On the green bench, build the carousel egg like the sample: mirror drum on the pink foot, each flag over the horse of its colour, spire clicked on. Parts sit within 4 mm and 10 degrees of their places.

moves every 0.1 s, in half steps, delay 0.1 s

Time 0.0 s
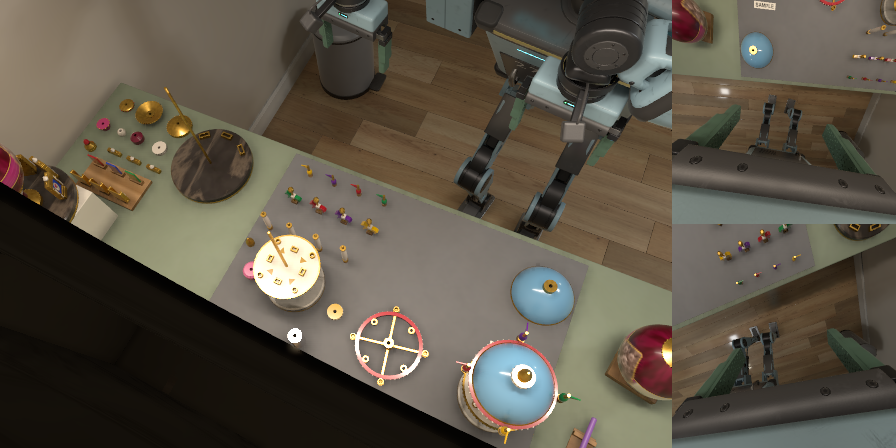C565 R492688421500600500417500555110e491644497 L565672361500600500417500556110e633649345

hold
R500496500 L500496500e494504495
R500484500e506482502 L501484501e485510490
R501468501e510466504 L501468501e484498491
R501454501499500501500e512454505 L501454501499500501500e492474501
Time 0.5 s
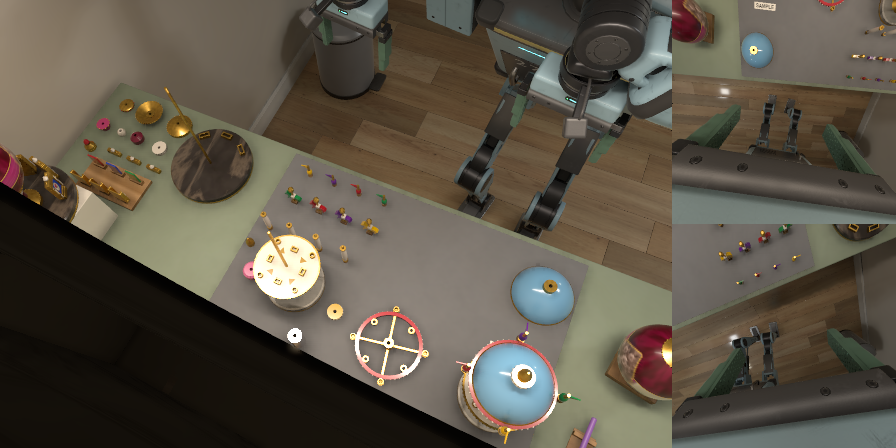C565 R492686421500600500417500555110e491642498 L565669361500600500417500556110e632650343

R501444501e513448503 L502444504e496456510
R501450501e511452502 L500450503e499454510
R501458501e507454504 L500458500e501458508
R500458500e507454504 L500458500e503456508
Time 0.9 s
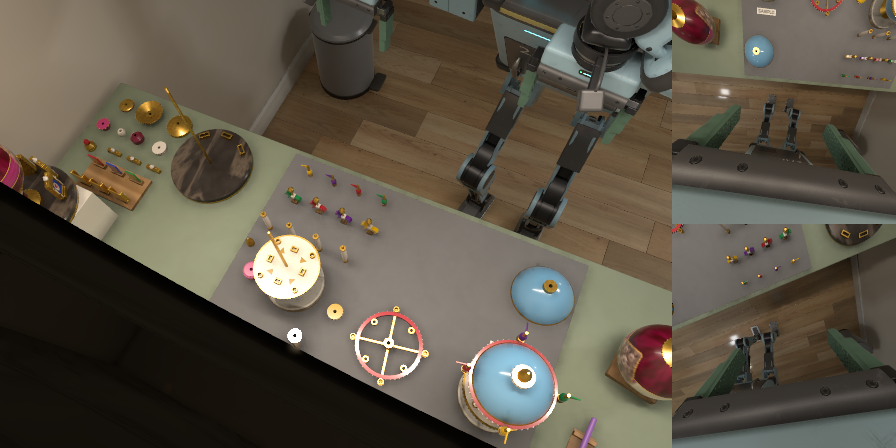C565 R492674422500600499417500555110e494631498 L566658362499600500417499557110e631642345

R500456500499500501500e507452504 L500458500e503456508
R500456500e509450502 L501456501e503456508
R500458500e509450502 L501458501e503458508
R500460500e507450501 L500460500e502458510
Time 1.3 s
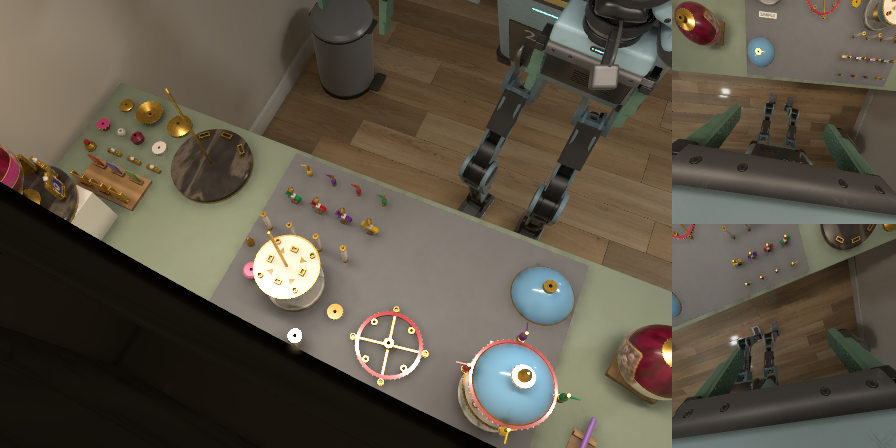C565 R492664422499600499417500555110e496618499 L566647362499600500417499556110e631630347

R499462499e508450499 L499462499e502460510
R499470499501500499500e507452498 L498470496e503464508
R498488496e502460494 L497488495501500499500e504474504
R497500495501500499500 L497502495
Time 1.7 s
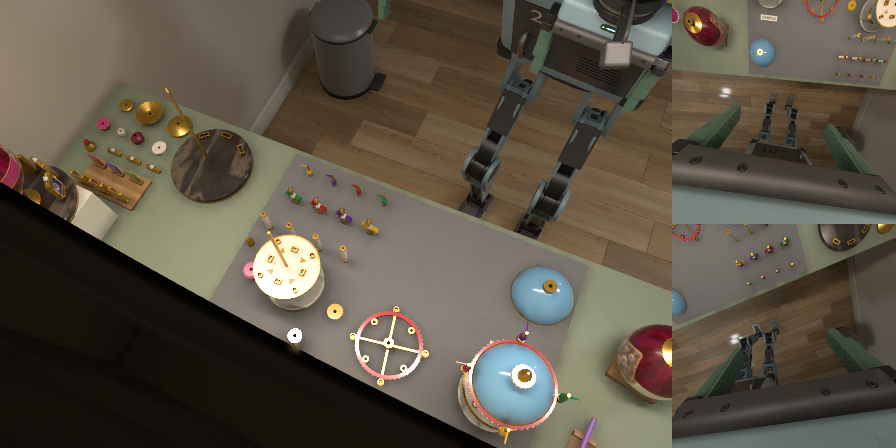C565 R492657422500600499417500555110e497610499 L565641362499600500418500557110e632624349

R497506497
L500504497
hold
hold
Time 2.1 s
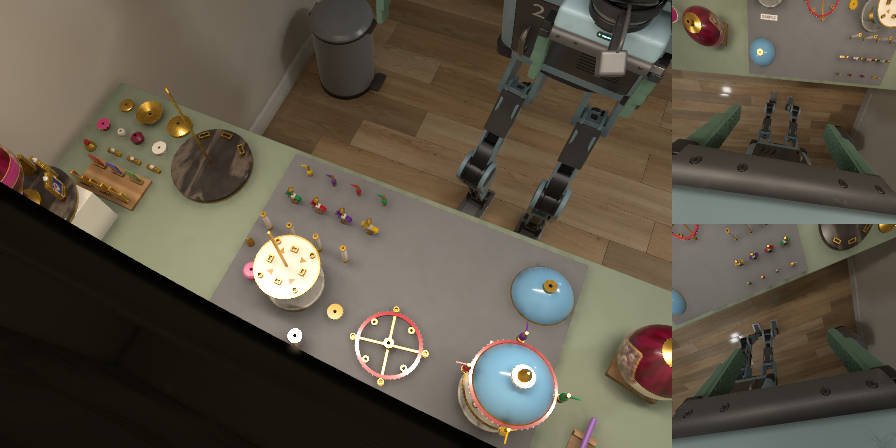C565 R492658421500600500417500555110e497608498 L565642361500600501418500557110e632623349

B501500502
B504498511
B509495525
B514493540
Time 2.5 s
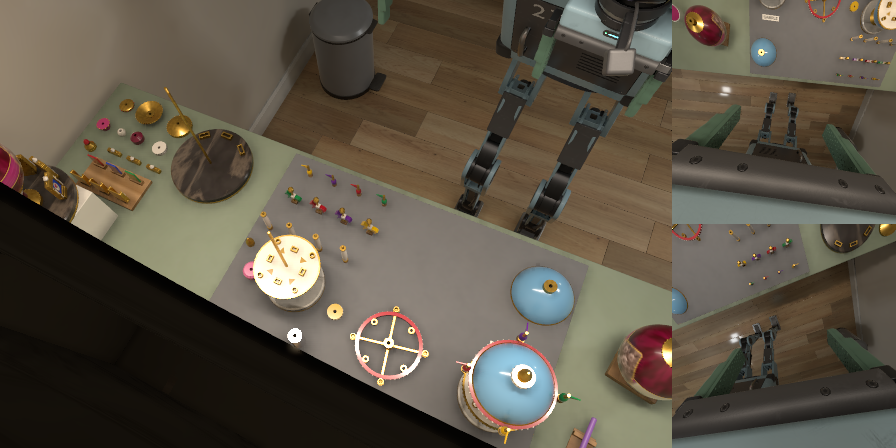C565 R492658418500600500416500553110e496608496 L567642360500600500416500555110e633623349

B520491553
B524490563
B525489569
B526489571
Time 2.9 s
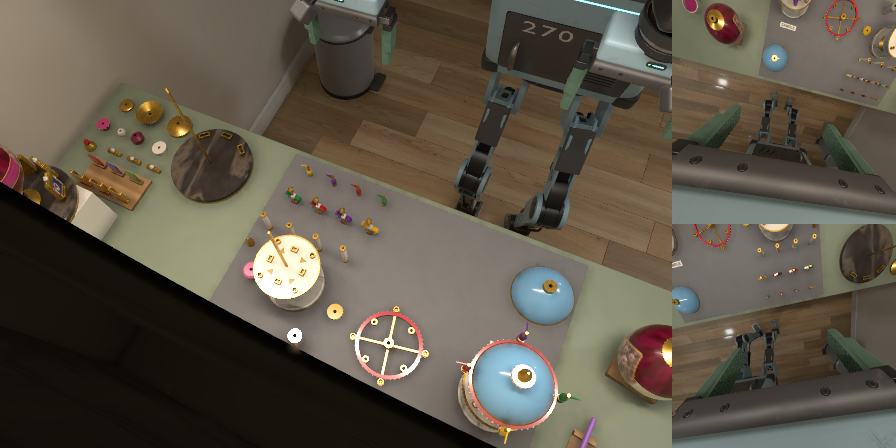C565 R492658389500600500407500536110e481608465 L577642346500600500407500537110e645623349

B525489569
B523490563
B519491553
B515493540
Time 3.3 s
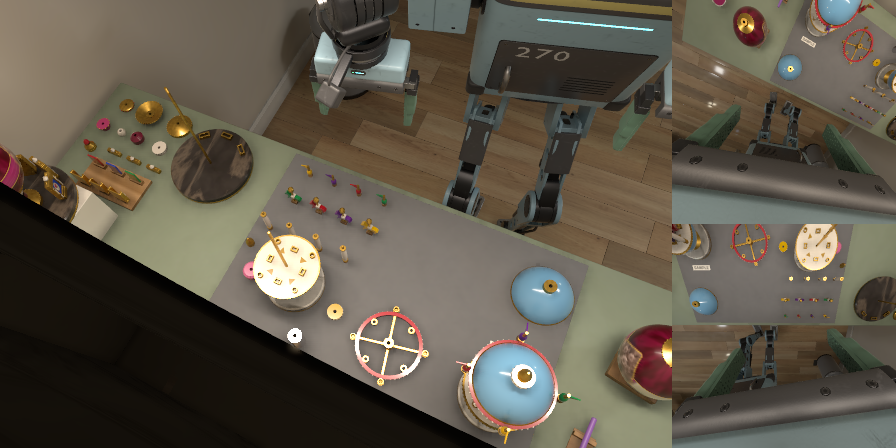C565 R498658364500600500402500519110e474608440 L588642336500600500402500521110e654623350

B509495526
B503498511
hold
hold
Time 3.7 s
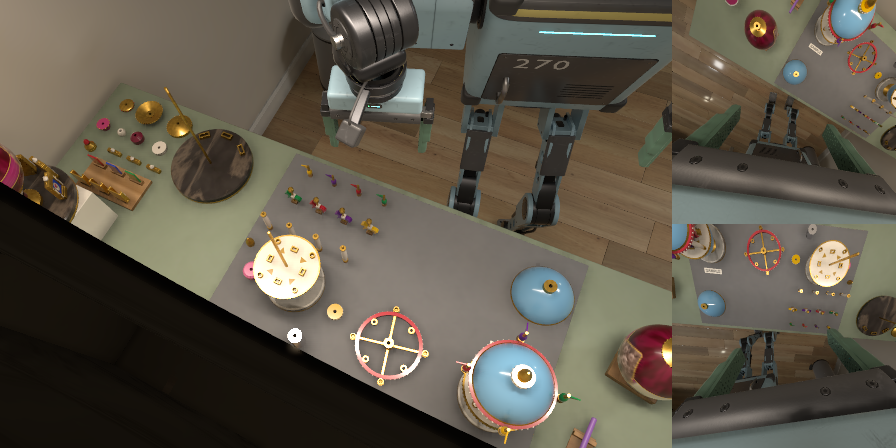C565 R501658354500600500401500513110e472608426 L593642333500600500401500514110e659623352

hold
hold
hold
hold
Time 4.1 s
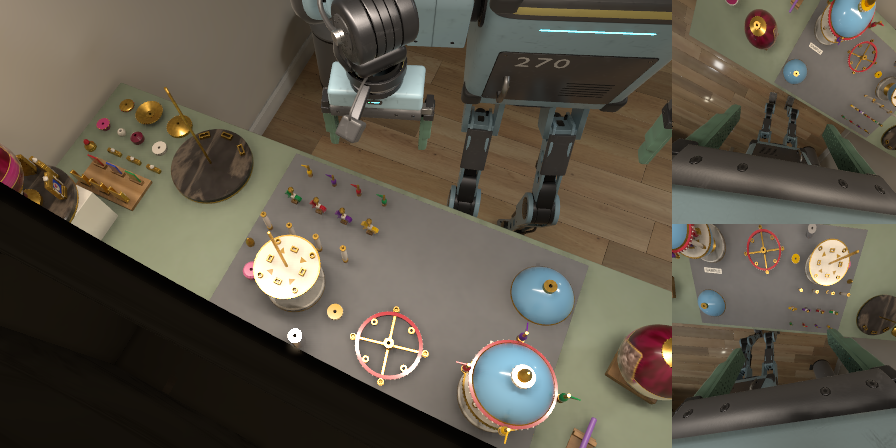C565 R501658355500600500401500513110e472608427 L593642333500600500401500515110e659623352

hold
R478500507500500500460e482516505 L492506503
R454500513500500500460e468528515 L480512504499502499500e492492503
R426502520500500500460 L468518506494506500500e489484509
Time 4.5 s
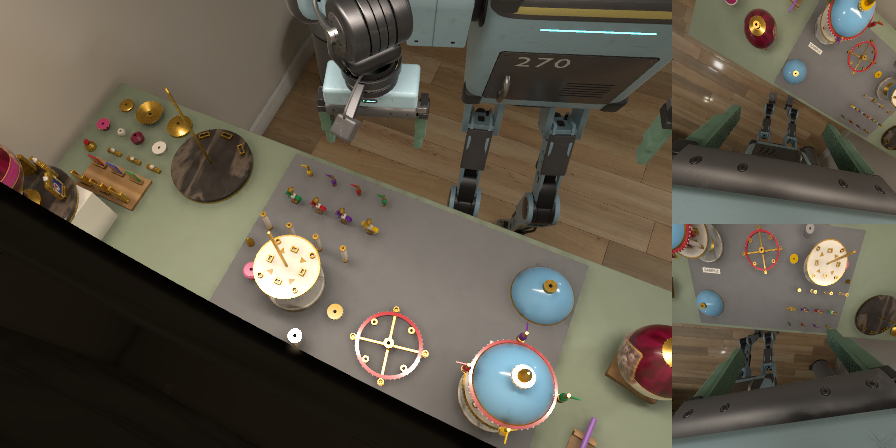C565 R496658356500600500401500513095e468611428 L591643334500600500401500515110e658622352

R405500526500500500465 L461520508490510502500e491480513
R389500532 L455526511485518502500e487482512
R379502534 L450528509479524506500e486490507
R375512536 L442532508474530509500e487500499
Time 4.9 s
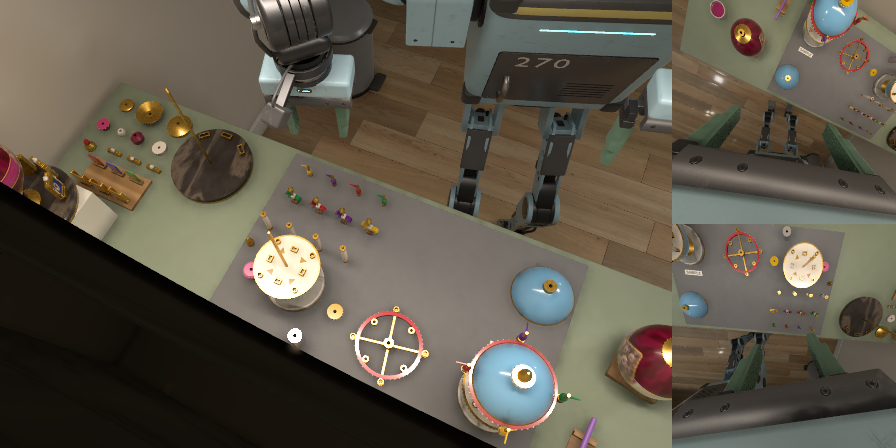C565 R477658362501600500401501513060e461618434 L583648336498600491403500525110e656619354

R376526535e474542541 L437536508472534510500e488506495
R384550531e478540540 L433536510472536513500
R400574529e478546534 L434534511473536516500
R422600522e476556530 L434534511473534516500e489528482
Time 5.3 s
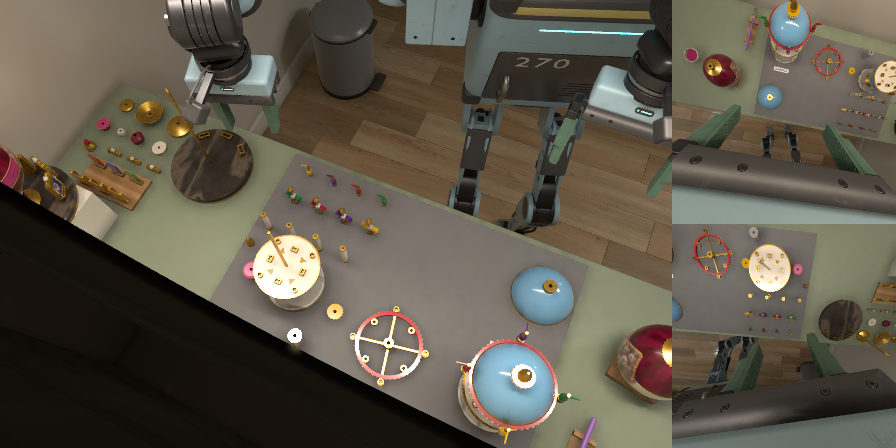C565 R451666369501600500401501513060e454629443 L569655337485595473412500548110e653620354

R444616515e473572524 L433534513474534517500
R466626508e474580517 L430532513476536521500
R485630502e481568513 L431532514477536523500
R496630499496496502500e492534515 L434534514479534524500
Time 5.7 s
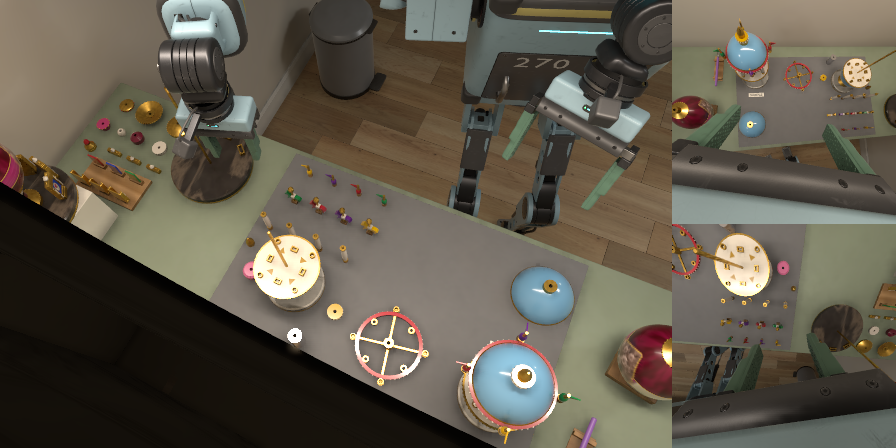C565 R441692372501600500401501513060e449644448 L555663340464585463428500570110e650626350

R498626496489490504500e501504520 L433530515479534524500
R497616492477476501500e506490521 L439530515483532522500
R495604485466462499500e507488525 L444526515486530522500
R493594478462456498500 L449524516489528522500
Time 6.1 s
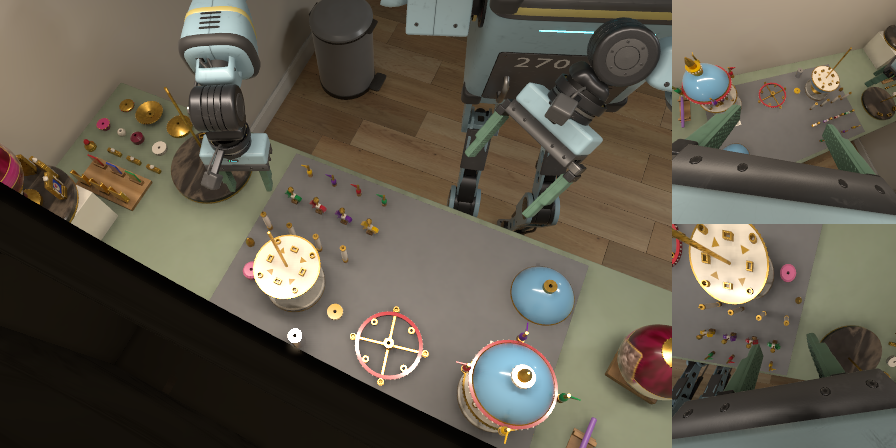C565 R441718370501599488400501499060e448648451 L541670343441572463447500585110e648633346

R492590466460456494500 L450524514490526520500
R489588458460456491500 L450522514490526520500
R484578451462456488500 L454522513493522517500
R481566443465458488500 L461520511495518514500
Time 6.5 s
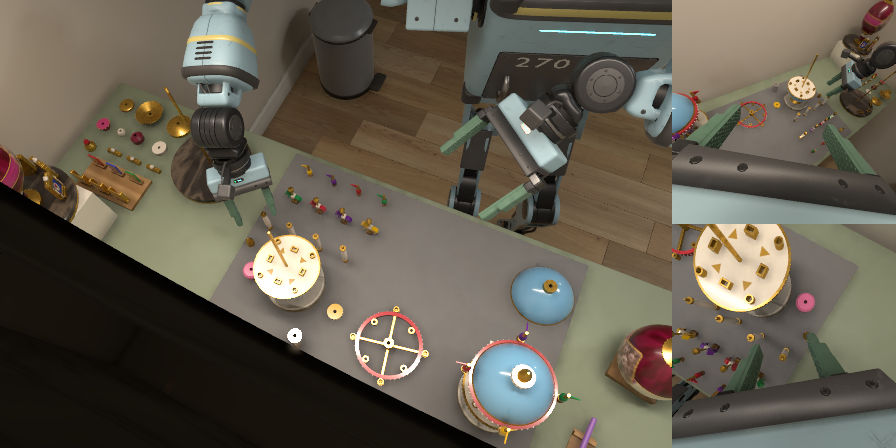C565 R439738363515591462406501466060e447654453 L530675347424559472465500594110e646643343

R479556439467460486500 L465518512497514513500
R478544438471464485500 L469518510496510510500
R478532438475468486500 L471516509499506507500
R480524445482476490500 L475514507499504504500
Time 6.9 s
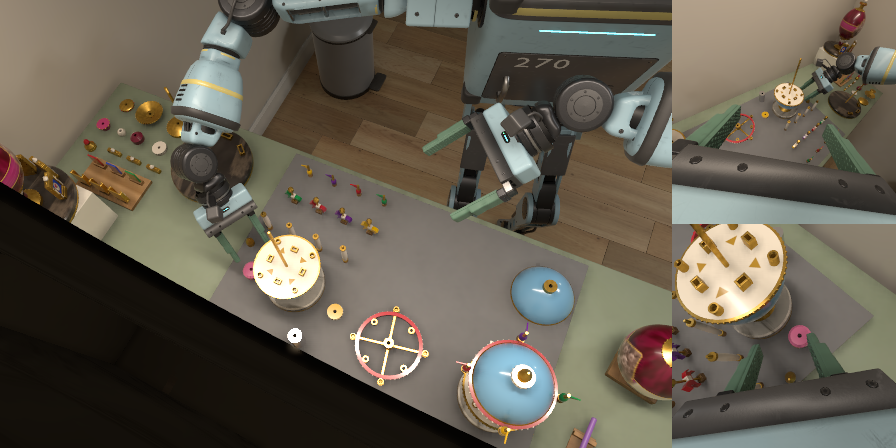C565 R434750348540577449421501439060e445678439 L522679350417551478475500597110e642652341

R482518454490486494500 L479514506
R485510471 L487510502
hold
R499500499
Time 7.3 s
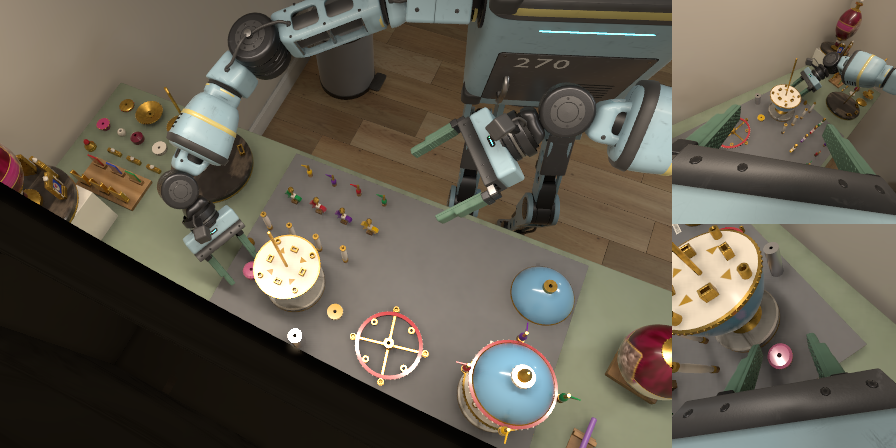C565 R431753341546573449425500434060e447687430 L518681350416550479475500597110e639653341

R499500501 L501498501
hold
hold
R510516506
R520532510 L500500500
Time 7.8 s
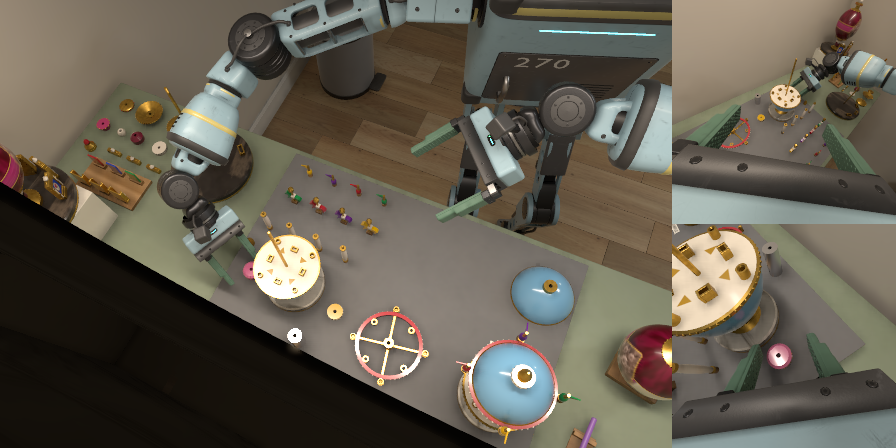C565 R431753341545573449425500434060e447687430 L519681350416550478475500597110e639653341

R516538509
R506534502
R501522501
R500508500
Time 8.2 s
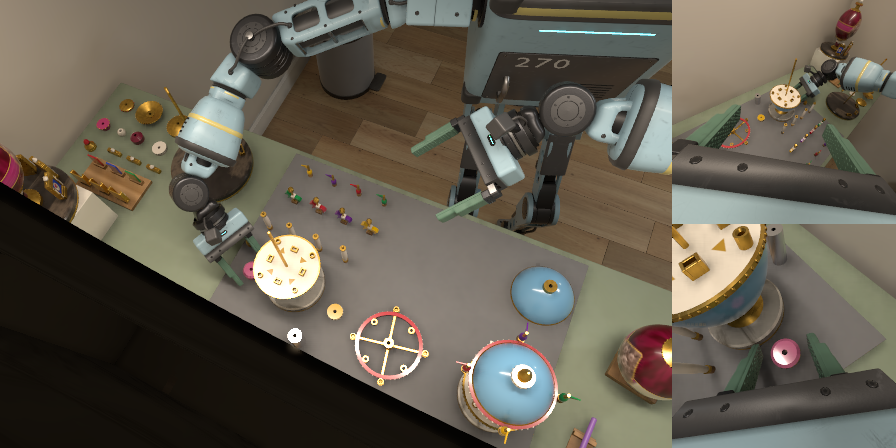C565 R434760343545573449425500434060e448689431 L519681350416550478475501597110e639653341

hold
hold
R500500500500500500472
hold
hold
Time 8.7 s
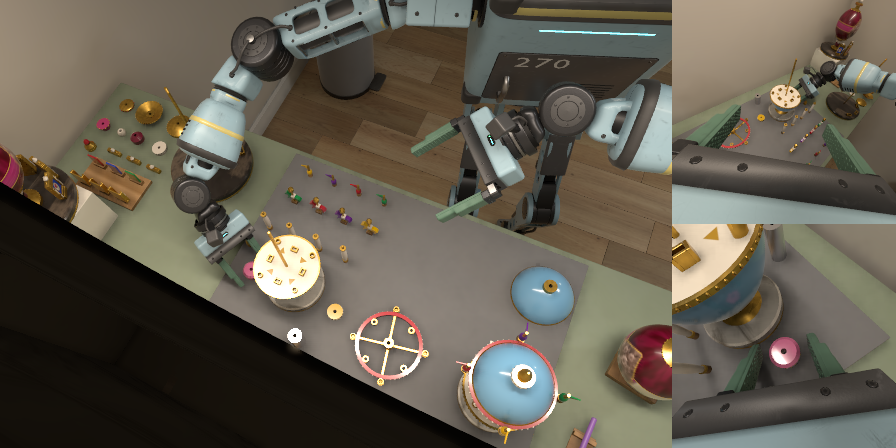C565 R434761343545573449425500434059e448689430 L519681350416550478475501597110e639653341

hold
hold
hold
R500496500500500500494
R500480500
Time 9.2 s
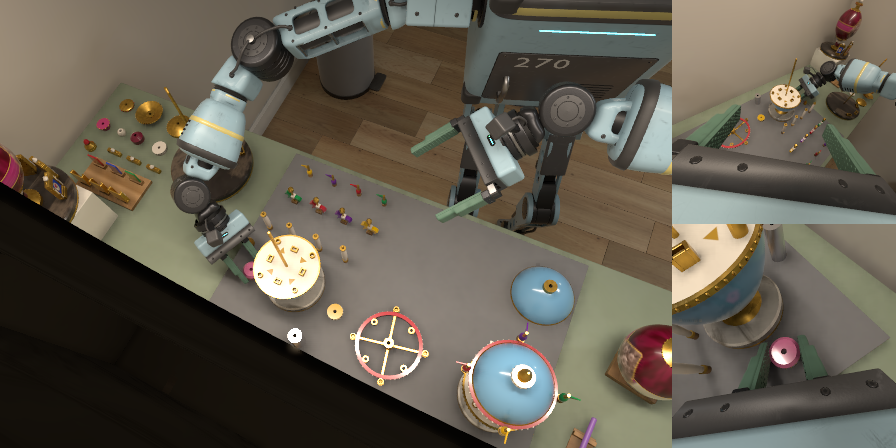C565 R434761343545573449425500434037e448689430 L519681350416550478475500597110e639653341

R497456500
R490432505500502500500
R485412508
R479394508500506500500
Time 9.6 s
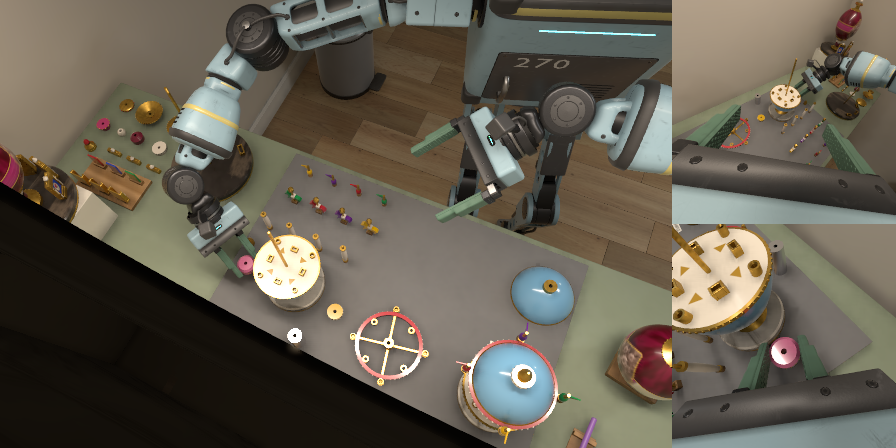C565 R433750343544573448424500435037e447685433 L519681350416550478475500597110e639653341

R475384510501510499500
R471378512499510499500
R472378513499510499500
R475378510500510500500
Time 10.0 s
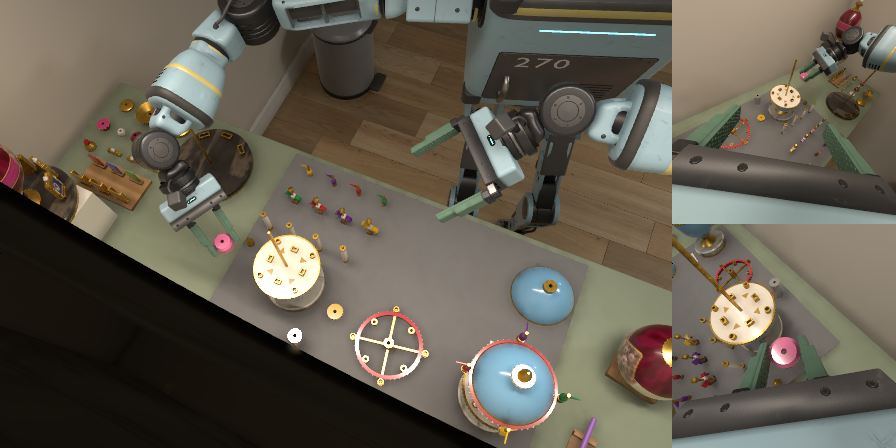C565 R427725345541573445420500440037e445674440 L519681350416550478475500597110e639653341

R479378508500510500500
R492378506501510499500
R510382501501510499500
R545400489500510500500
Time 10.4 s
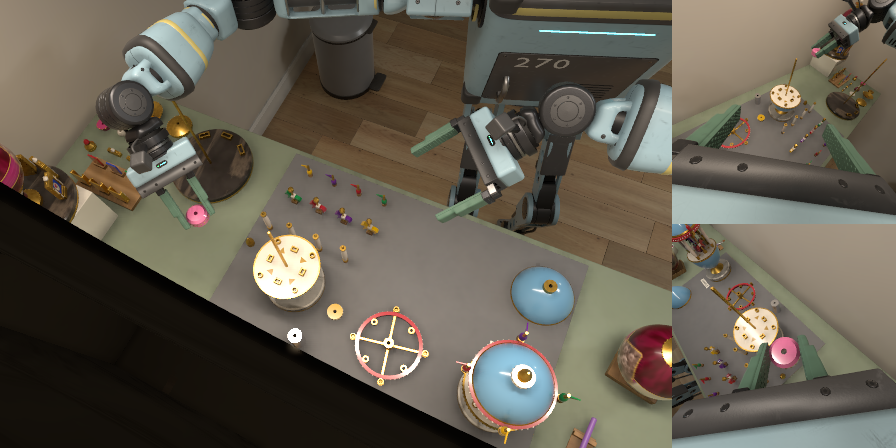C565 R424698347537573443415500447037e445667443 L519681350416550478475500597110e639653341

R578424478500510500500
R599458470500510500500
R606488468499508499500
R597506471499506499500
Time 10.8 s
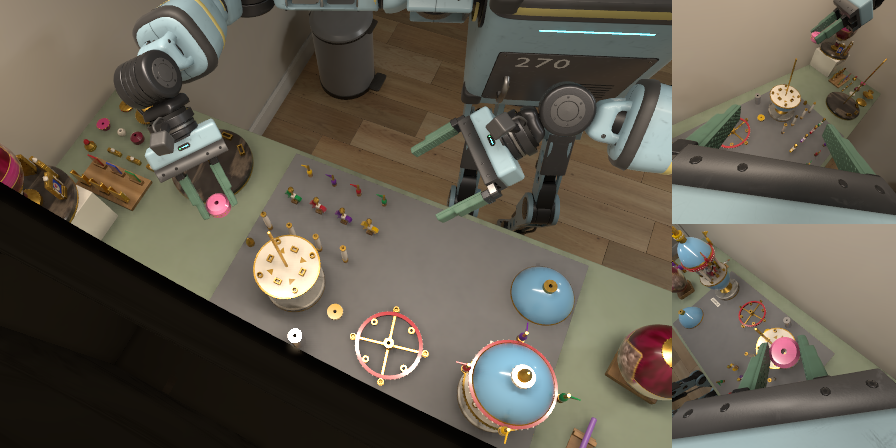C565 R444684341531573440411500454037e445663447 L519681350416550478475500597110e639653341

R581514475
R556522482500502500500
R531526490
R511516496
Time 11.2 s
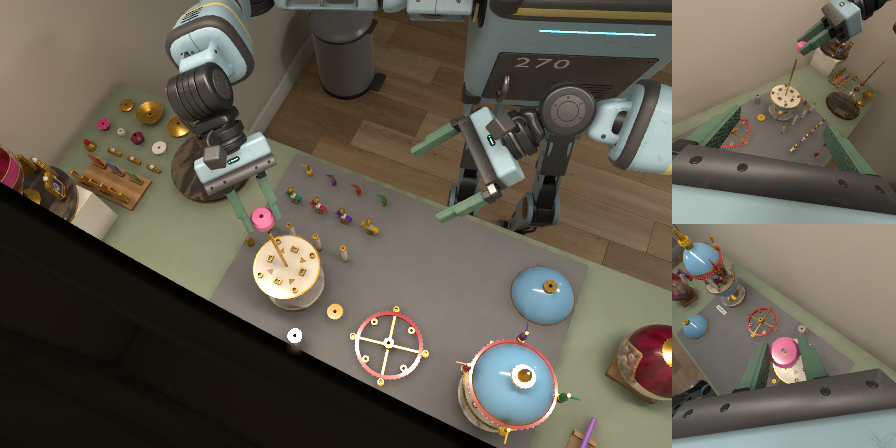C565 R457688337530573439410500456037e445664447 L519681350416550478475500597110e639653341

R503506500
hold
hold
hold
R498500496
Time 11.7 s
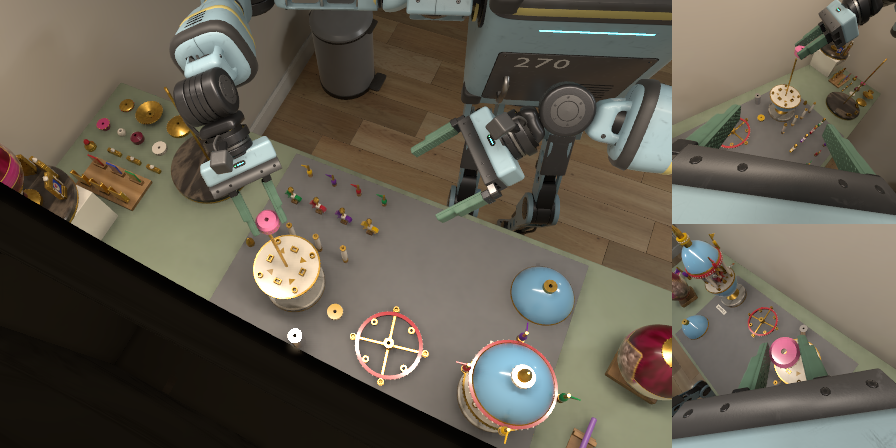C565 R458689337530573439410500456037e445663447 L519681350416550478475501597110e639653341

R497502492499500499500
R496504489
R497506492
R498508496
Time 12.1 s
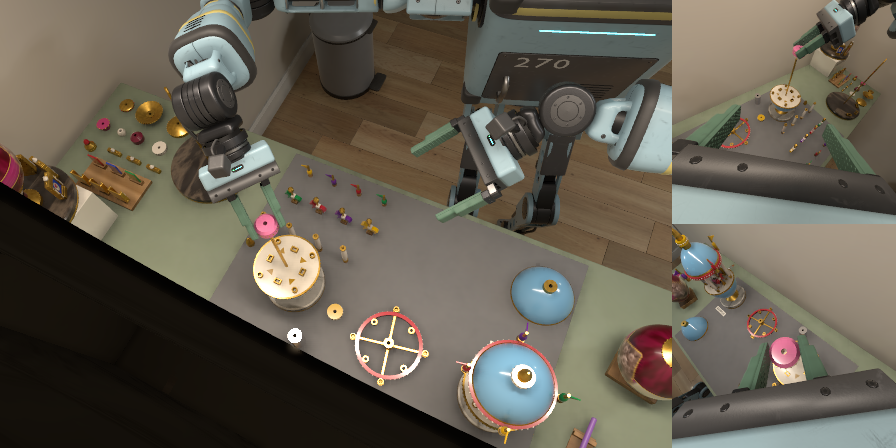C565 R457690336531573439410500455037e445665445 L519681350416550478475500597110e639653341

R499508499
R500508500
R500510500
R500510500
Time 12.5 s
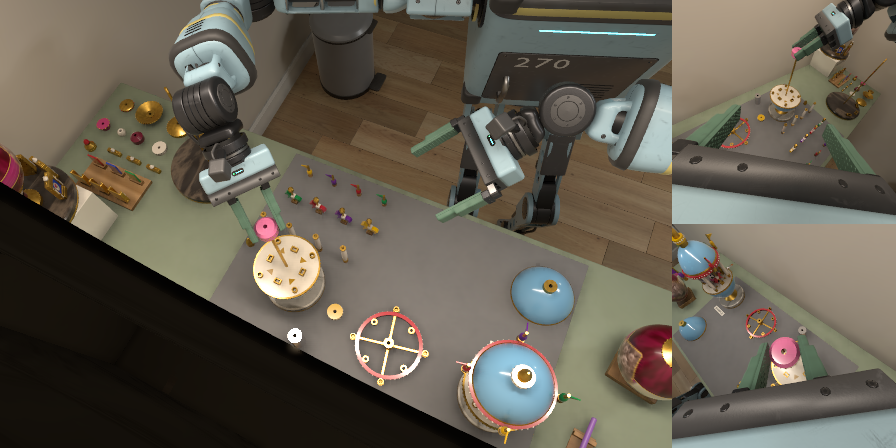C565 R457692335531573438410500456037e445665445 L519681350416550478475500597110e639653341

R500510500
R500510500
R500510500
R500510500
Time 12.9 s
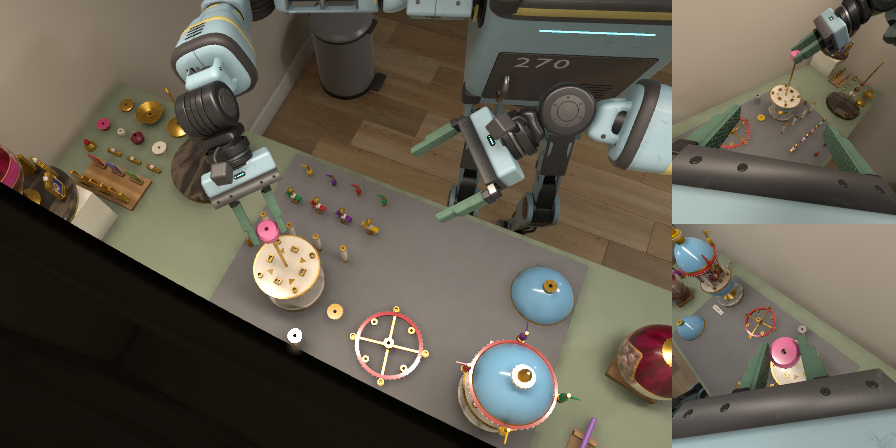C565 R457694335531573439410500456037e445665446 L519681350416550478475500597110e639653341

R500508500
hold
hold
hold
R500520500
